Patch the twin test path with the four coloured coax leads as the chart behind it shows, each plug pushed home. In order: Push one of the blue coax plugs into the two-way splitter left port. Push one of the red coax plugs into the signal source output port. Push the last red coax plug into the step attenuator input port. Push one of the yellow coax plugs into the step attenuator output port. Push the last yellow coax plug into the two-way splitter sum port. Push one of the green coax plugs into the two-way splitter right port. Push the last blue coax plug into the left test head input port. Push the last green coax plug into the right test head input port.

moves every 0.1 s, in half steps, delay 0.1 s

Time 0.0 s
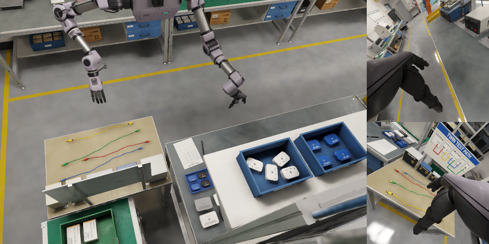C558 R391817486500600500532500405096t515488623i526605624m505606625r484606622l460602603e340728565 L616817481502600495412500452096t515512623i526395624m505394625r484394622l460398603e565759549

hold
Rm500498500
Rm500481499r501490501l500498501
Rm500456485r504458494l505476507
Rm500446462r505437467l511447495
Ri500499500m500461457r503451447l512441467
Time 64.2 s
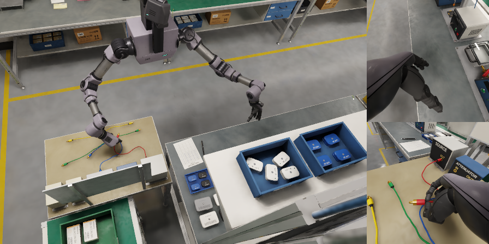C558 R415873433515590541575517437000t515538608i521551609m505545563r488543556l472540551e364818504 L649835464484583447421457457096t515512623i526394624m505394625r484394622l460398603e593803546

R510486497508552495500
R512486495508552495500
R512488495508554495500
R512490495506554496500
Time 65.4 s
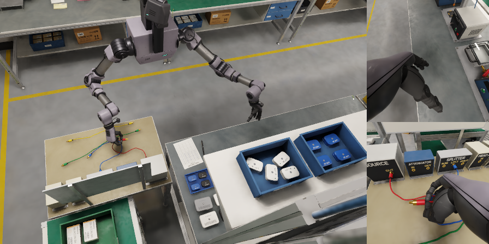C558 R425869427553585507473525407000t515538608i521551609m505545563r488543556l472540551e371830522 L649836464484583447421457457096t515512623i526394624m505394625r484394622l460398603e593803546

R519508484506554504500
R521512484506552505500
R521512482508552505500
R523514484508554505500
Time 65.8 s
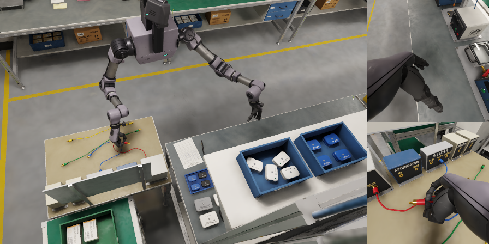C558 R429871423550586491439527425000t515538608i521551609m505545563r488543556l472540551e395842523 L649836464484583447421457457096t515512623i526394624m505394625r484394622l460398603e593803546

R523516482508554505500
R524518480508552505500
R524518476508552505500
R524518474509554507500
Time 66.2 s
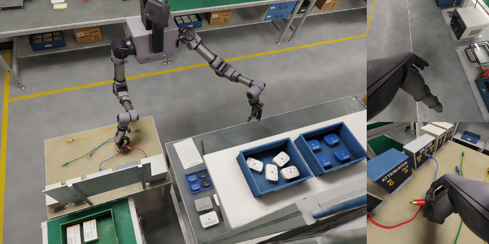C558 R433874418542588477415529455000t515538608i521551609m505545563r488543556l472540551e417845519 L649836464484583447421457457096t515512623i526394624m505394625r484394622l460398603e593803546

R526518474507554507500
R526520470507552509500
R525522464505550514500
R523522458503546518500
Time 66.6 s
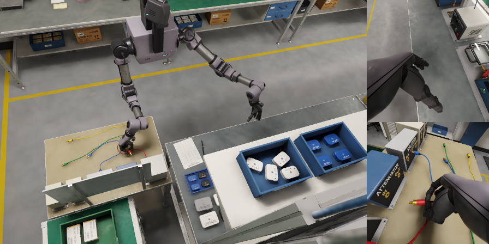C558 R437878412525592469403524491000t515538608i521551609m505545563r488543556l472540551e434842508 L649836464484583447421457457096t515512623i526394624m505394625r484394622l460398603e593803546

R519518464501536518500
R512512475499522514500
R505508488501512508500
R502502496500504504500
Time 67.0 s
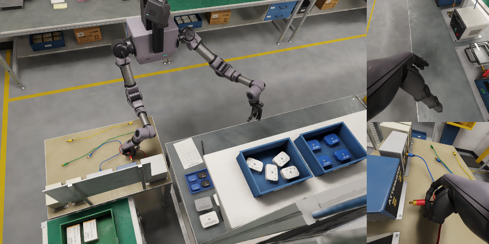C558 R439881406509594466401514510000t515538608i521551609m505545563r488543556l472540551e441837499 L649835464484583447421457457096t515512623i526394624m505394625r484394622l460398603e593803546

hold
hold
hold
hold
R503502488496498498500
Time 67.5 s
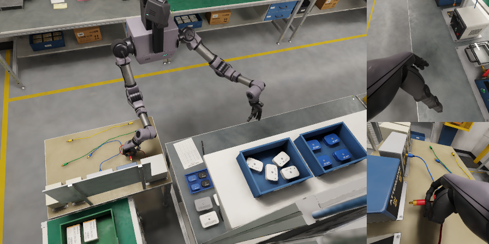C558 R440881406509594466401513511000t515538608i521551609m505545563r488543556l472540551e442837499 L649835464484583447421457457096t515512623i526394624m505394625r484394622l460398603e593803546

R508504475492498497500
R510502471488500495500
R510500473488500495500
R507500481
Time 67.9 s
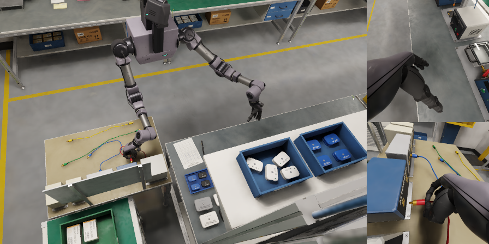C558 R441882400511590459402516509000t515538608i521551609m505545563r488543556l472540551e442836497 L649835464484583447421457457096t515512623i526394624m505394625r484394622l460398603e593803546

R503500488
R503498490
R503498490
R505496488
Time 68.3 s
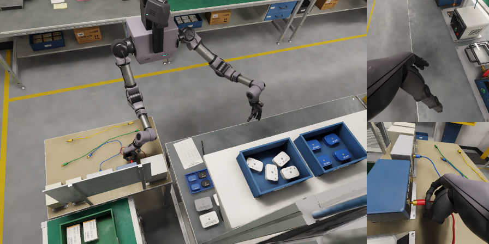C558 R442882398512590459402517509000t515538608i521552609m505545563r488543556l472540551e443835495 L649836464484583447421457457096t515512623i526394624m505394625r484394622l460398603e593803546

R507494485
R507494483
R509492481
R508492479
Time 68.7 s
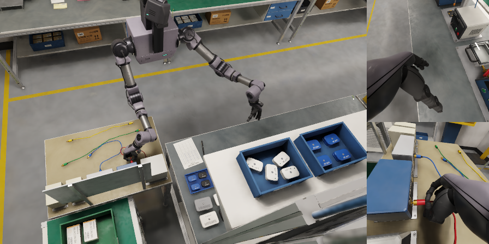C558 R442881397511591459402516509000t515538608i521552609m505545563r488543556l472540551e443834493 L649836464484583447421457457096t515512623i526394624m505394625r484394622l460398603e593803546

R510490477
R510488475
R508490479
hold
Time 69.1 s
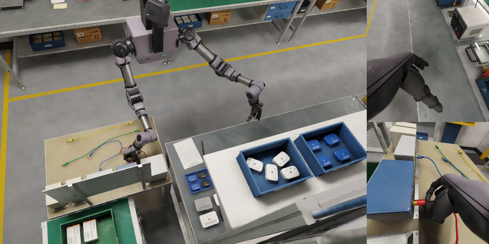C558 R443881396511591459402516509000t515538608i521552609m505545563r488543556l472540551e444833492 L649836465484583447421457457096t515512623i526394624m505394625r484394622l460398603e593803546

R509492481
R507494487
R503498492
R502500496
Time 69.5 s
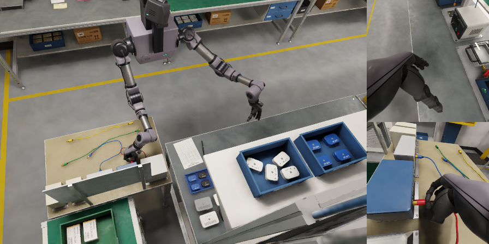C558 R443881396512590459402517509000t515538608i521552609m505545563r488543556l472540551e443834493 L649836464484583447421457457096t515512623i526394624m505394625r484394622l460398603e593803546

R500500500
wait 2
Rt503514492i499486490
Rt502510495i499490494m500501499
Rt502509495
R500500500t502505497i500495496m500499502r500499502l500499501
Rt501497499i501505499m500498507r500499505l501498505
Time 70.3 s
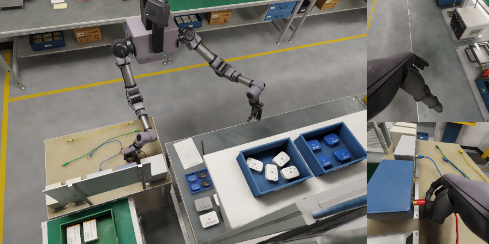C558 R443881396512590458402517509000t515538608i521552610m505545562r488543556l472540551e443834493 L649836464484583447421457457096t515512623i526394624m505394625r484394622l460398603e593803546

Rt500492501i501512500m500499507r500498509l501498507
Rt500491501i501512501m500499508r500498508l500500506
Rm500500506l500500504
Ri500502500
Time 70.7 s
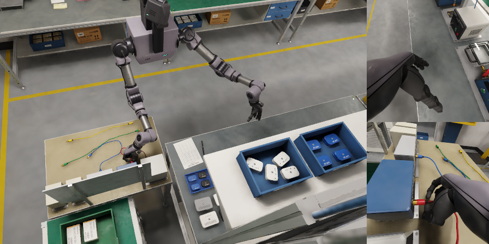C558 R443881396512590458402517509009t515530609i522564610m505543572r489540565l473538558e443834493 L649835464484583447421457457096t515512623i526394624m505394625r484394622l460398603e593803546

hold
hold
R500500502t501500500
R498500504
hold
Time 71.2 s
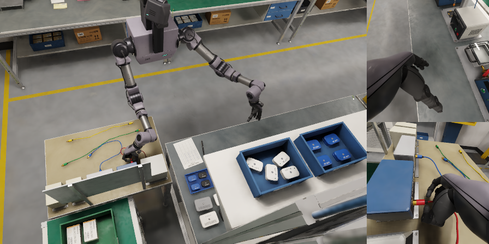C558 R443881397512590458402517509011t516528609i522564610m505544574r489540566l473538560e443835494 L649835464484583447421457457096t515512623i526394624m505394625r484394622l460398603e593803546

R498498504
R499484508500496500500
R497468512500490500500
R492454521496484498500
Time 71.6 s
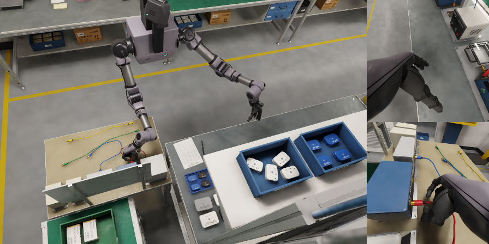C558 R442878398513590459402517505011t516528609i522564610m505544574r489540566l473538560e442836496 L649835464484583447421457457096t515512623i526394624m505394625r484394622l460398603e593803546

R488450529494478498500
R483462539490472497500
R480472546485468493500
R478484550485468491500
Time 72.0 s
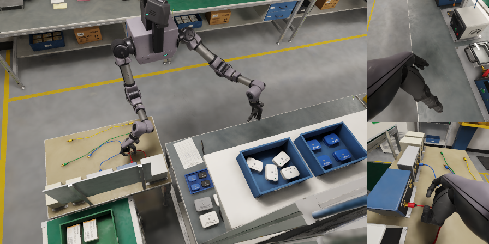C558 R440869406524586456403519485011t516528609i522564610m505544574r489540566l473538560e436842509 L649835464484583447421457457096t515512623i526394624m505394625r484394622l460398603e593803546

R476486552485466489500
R476488552485466489500
R476490550485466489500
R476492552485466487500
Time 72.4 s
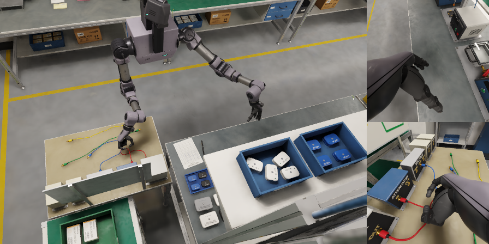C558 R435866417541579455411523460011t516528609i522564610m505544574r489540566l473538560e422846526 L649835464484583447421457457096t515512623i526394624m505394625r484394622l460398603e593803546

R476494554487466487500
R474496556491464489500
R474498556493464491500
R473500558495462492500
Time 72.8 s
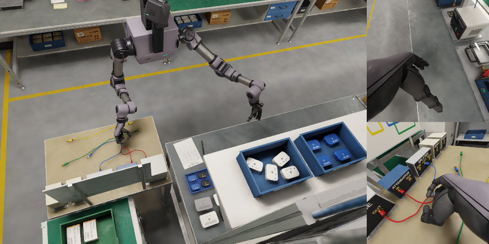C558 R431865429558572462427526437011t516528609i522564610m505544574r489540566l473538560e398843540 L649835464484583447421457457096t515512623i526394624m505394625r484394622l460398603e593803546

R473502560500462496500
R473506560502462500500
R475510560502462502500
R475512562502462506500
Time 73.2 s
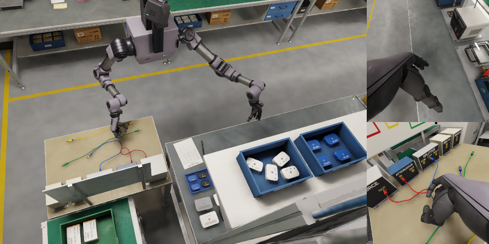C558 R426866442567572479447526419011t516528609i522564610m505544574r489540566l473538560e369828546 L649835464484583447421457457096t515512623i526394624m505394625r484394622l460398603e593803546

R473514560503464512500
R475518558503464516500
R476520556501464516500
R480522554501466516500
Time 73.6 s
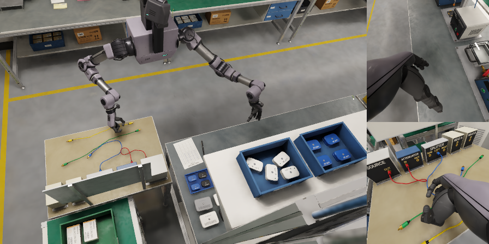C558 R421870456562578498467523408011t516528609i522564610m505544574r489540566l473538560e351809545 L649835464484583447421457457096t515512623i526394624m505394625r484394622l460398603e593803546

R484524551499466518500
R490526549497466518500
R496530546497466518500
R505536538497468518500
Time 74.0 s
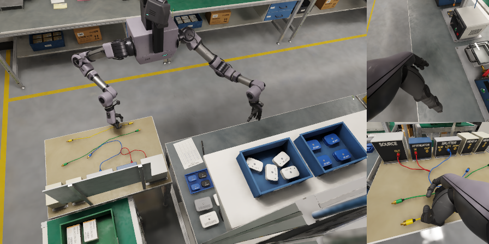C558 R418876467550586510488519403011t516528609i522564610m505544574r489540566l473538560e349804548 L649836464484583447421457457096t515512623i526394624m505394625r484394622l460398603e593803546

R514540529495470518500
R520534520495478514500
R517526511497484510500
R510514503
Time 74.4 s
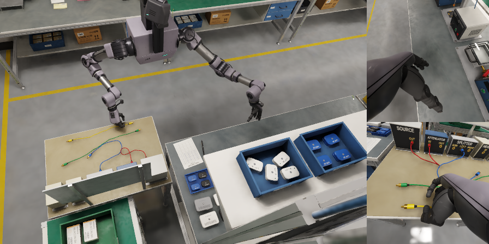C558 R421883472538591515503515401011t516528609i522564610m505544574r489540566l473538560e360816557 L649835464484583447421457457096t515512623i526394624m505394625r484394622l460398603e593803546

hold
R500500500
hold
R500502500
R506514502
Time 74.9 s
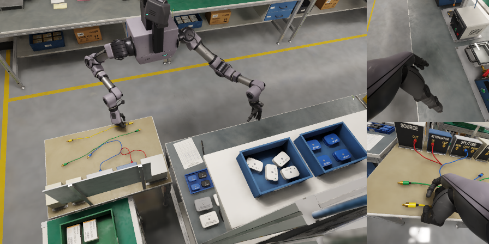C558 R421884472538591516504515401011t516528609i522564610m505544574r489540566l473538560e362817558 L649836464484583447421457457096t515512623i526394624m505394625r484394622l460398603e593803546

R514526505
R521532508500498500500
R521532508
R514526505
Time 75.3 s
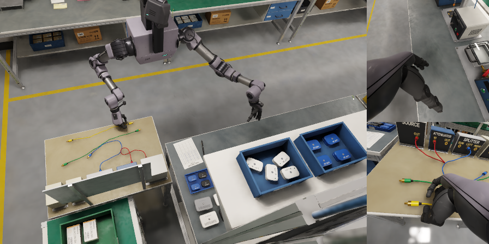C558 R424889473538591516505515401011t516528609i522564610m505544574r489540566l473538560e372824563 L649835464484583447421457457096t515512623i526394624m505394625r484394622l460398603e593803546

R512520503
R506512504
R502504502
hold
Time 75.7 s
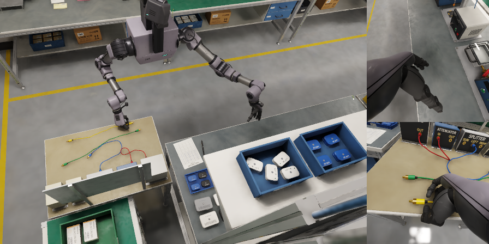C558 R426892473538591516505515401011t516528609i522564609m505544574r489540566l473538560e376827564 L649835464484583447421457457096t515512623i526394624m505394625r484394622l460398603e593803546

Ri500501501
Rt500502500i500500501
R500502504t500505500i500496501
hold
Rt500504499i500496500
Ri500495500
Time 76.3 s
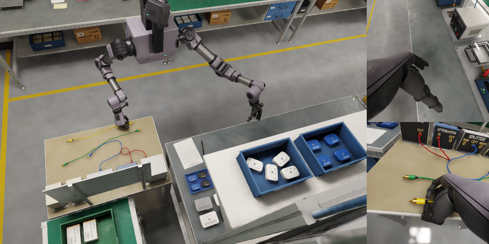C558 R427892474537591516505515401005t516532609i522560609m505544574r489540566l473538560e377827565 L649835464484583447421457457096t515512623i526394624m505394625r484394622l460398603e593803546

Rt500502500
R500502502t500502500i500496500
Rt500503500i500496500
Rt500504500i500496501
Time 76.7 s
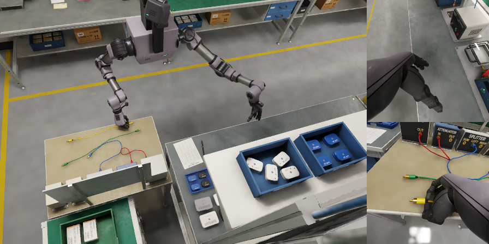C558 R427892474537591516505515401000t516535608i522555609m505544574r489540566l473538560e377827565 L649835464484583447421457457096t515512623i526394624m505394625r484394622l460398603e593803546

Rt499499500i500501501
R500500500500502500500t500506497i499495497m500500499r500500499l500500499
R498488500500506500500t501513494i499489493m500500497r500500497l500500497
R496472496500510500500t502515493i499487492
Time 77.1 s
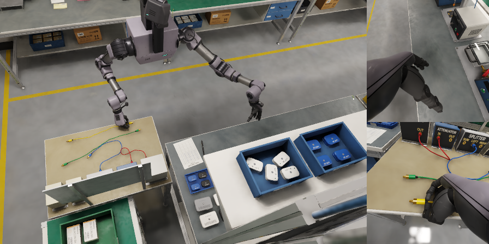C558 R427892474538591516503515401000t515537608i521553609m505544574r489540565l473538559e377827565 L649835464484583447421457457096t515512623i526394624m505394625r484394622l460398603e593803546

R493462491500516500500t502509496i500492495m500500497r500500497l500500498
R493460483500520498500t501507497i499494497m500500497r500500497l500500498
R495462468502528494500m500500497l500500498
R494466456501534492500m500500497r500500497l500500498
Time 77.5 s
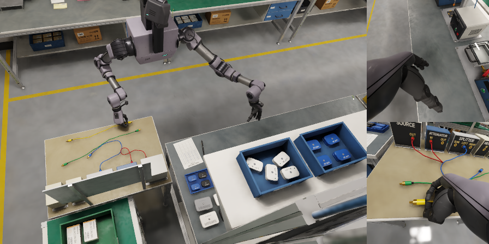C558 R425884471540591511491516402000t515538608i521552609m505544569r489540561l473538556e374825564 L649835464484583447421457457096t515512623i526394624m505394625r484394622l460398603e593803546

R496468450501538492500t501508496i499492495m500500497l500500498
R496470448501538490500t502510495i499490494m500500497r500501497l500501498
R496472448499538490500t501508496i499492495m500500497l500501498
R496474446499538490500t502510495i499491494m500500497l500501498
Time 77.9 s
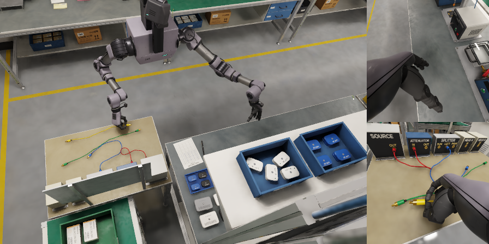C558 R425878460548588500466518408000t515538608i521552609m505544565r488541558l473538553e375829558 L649835464484583447421457457096t515512623i526394624m505394625r484394622l460398603e593803546

R498478448499538492500t501509496i499492495m500501498r500501499l500501498
R498480446498538494500
R497484444498538496500m500501499r500501499l500501499
R497486444498538498500t502510495i499491494r500502499
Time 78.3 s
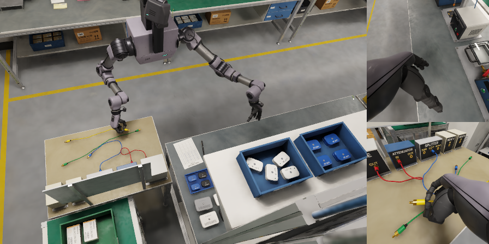C558 R424873448551585485443520420000t515538608i521552609m505545563r488542556l472540551e383836551 L649835464484583447421457457096t515512623i526394624m505394625r484394622l460398603e593803546

R499490444500540500500t501509496i499492496
R499494442500540502500
R499500442502538504500t502510495i499491494
R497504442504538506500t502512494i499489493
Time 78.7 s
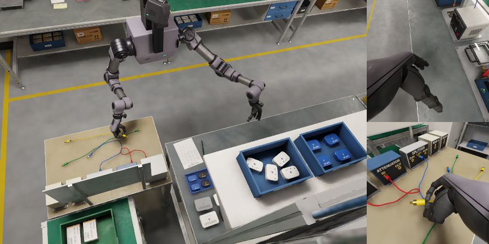C558 R423871436545584471423520440000t515537609i521552610m505545562r488543555l472540551e398843540 L649835464484583447421457457096t515512623i526394624m505394625r484394622l460398603e593803546

R497508440505538508500t503514493i499487492
R499514440507538509500t503516492i499486491
R499516440509538511500t503517490i499485489
R501518442511536509500
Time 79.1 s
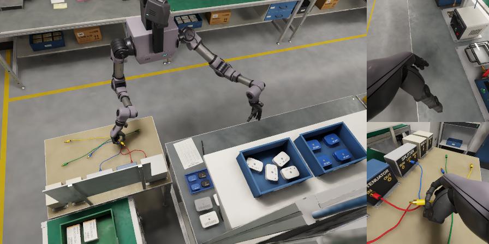C558 R422873423531588464408518464000t515538609i521552610m505545562r488543555l472540551e413846525 L649835464484583447421457457096t515512623i526394624m505394625r484394622l460398603e593803546

R501518442511536509500
R501518440511538507500
R505520437510538505500
R507520439508534505500
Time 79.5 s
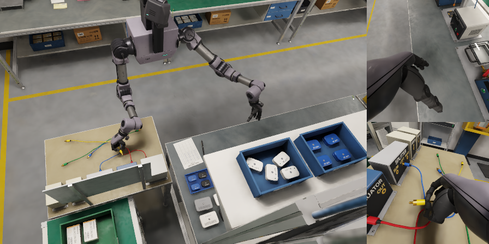C558 R422877410517592465401515492000t515538608i521552609m505545562r488543555l472540551e424843506 L649835464484583447421457457096t515512623i526394624m505394625r484394622l460398603e593803546

R510516451506526504500
R509512465504518502500
R505508484500510500500
R502504494t502513493i499488492
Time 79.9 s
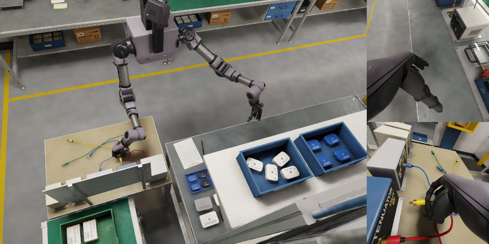C558 R423881401509594466401513510000t515538608i521552609m505545562r488543555l472540551e430838495 L649835464484583447421457457096t515512623i526394624m505394625r484394622l460398603e593803546

R500500500500500500500t501508496i499492496
hold
R500500500
Rt502509496
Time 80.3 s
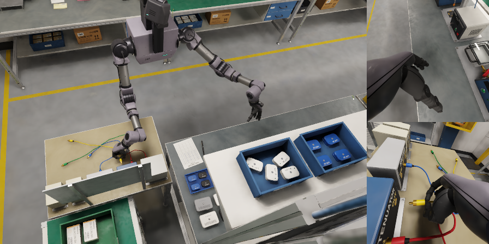C558 R423881400509594466401513510000t515537609i521552610m505545562r488543555l472540551e430837495 L649835464484583447421457457096t515512623i526394624m505394625r484394622l460398603e593803546

R500500498
R503500486498502500500
R506502473496504498500
R508502471494504498500
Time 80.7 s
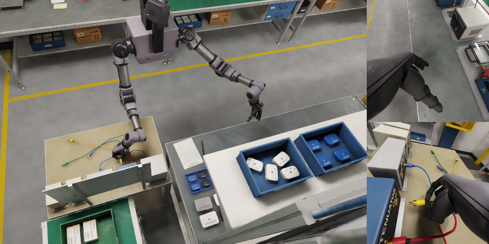C558 R424881399509593465401513511000t515537609i521552610m505545562r488543555l472540551e431836492 L649836464484583447421457457096t515512623i526394624m505394625r484394622l460398603e593803546

R506500473494504498500
R505500482
R505498486
R505500490
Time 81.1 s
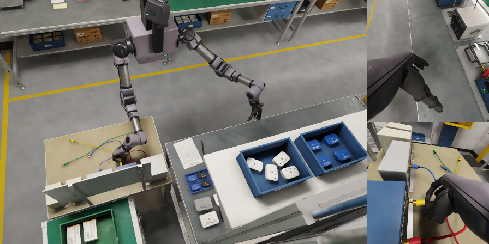C558 R425881394509592462402514513000t515537609i521552610m505545562r488543555l472540551e433834489 L649835464484583447421457457096t515512623i526394624m505394625r484394622l460398603e593803546

R505498492
R505496490t502510495i499491494
R505494486t502511494i499490493
R507494483t502513493i499488492
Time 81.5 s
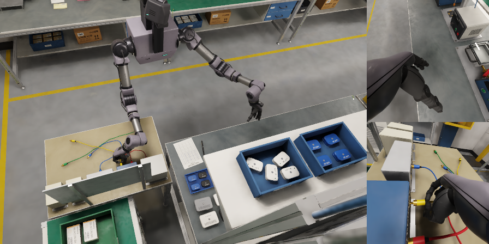C558 R425881392508592462402514513000t515538609i521552610m505545562r488543555l472540551e433833487 L649836464484583447421457457096t515512623i526394624m505394625r484394622l460398603e593803546

R509494481t503514492i499486491
R510492479t503516491i499485490
R512490477t504517490i499484488
R512490477
